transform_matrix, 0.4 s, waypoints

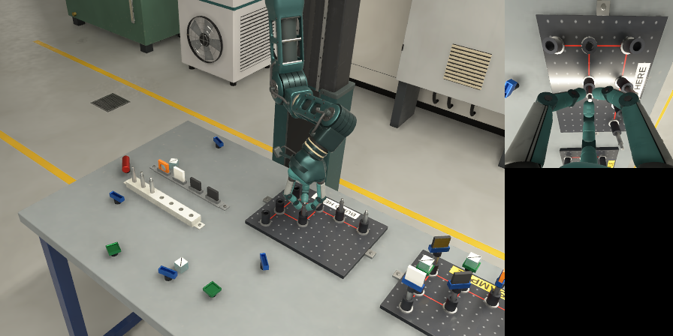R 289 257 933, -2 -1 -100, -87 49 2, 13, tips 0 -15 152, 13 8 152, -13 7 152. Base. Camera 1156 784 1768, -63 -51 -59, -64 77 2
matrix: -0.486 -0.874 -0.023 0.289 -0.874 0.486 -0.006 0.257 0.016 0.018 -1.000 0.933; gripper: 0.013; thumb: 0.000 -0.015 0.152; index: 0.013 0.008 0.152; middle: -0.013 0.007 0.152
base: 0.000 0.000 0.000

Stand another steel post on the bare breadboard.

matrix: -0.485 -0.874 -0.024 0.300 -0.874 0.486 -0.006 0.227 0.017 0.017 -1.000 0.973; gripper: 0.025; thumb: 0.000 -0.020 0.152; index: 0.019 0.010 0.152; middle: -0.018 0.011 0.152
base: 0.000 0.000 -0.001
